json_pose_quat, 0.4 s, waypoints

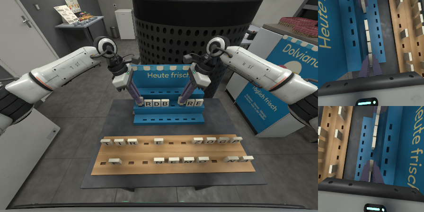R 536 -118 976, 0 31 -95, 100 2 0, 11. L 533 100 976, 1 -31 -95, -100 -2 0, 11. Base. Head 0 48. Camera 149 0 1354, 67 0 -74, 0 -100 0
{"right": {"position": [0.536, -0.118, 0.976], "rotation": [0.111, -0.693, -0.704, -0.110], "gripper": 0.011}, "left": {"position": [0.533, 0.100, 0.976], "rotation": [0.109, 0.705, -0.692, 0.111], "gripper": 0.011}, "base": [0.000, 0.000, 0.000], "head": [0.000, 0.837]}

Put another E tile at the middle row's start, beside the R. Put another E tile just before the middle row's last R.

{"right": {"position": [0.536, -0.119, 0.957], "gripper": 0.000}, "left": {"position": [0.532, 0.101, 0.957], "gripper": 0.000}, "head": [-0.001, 0.837]}
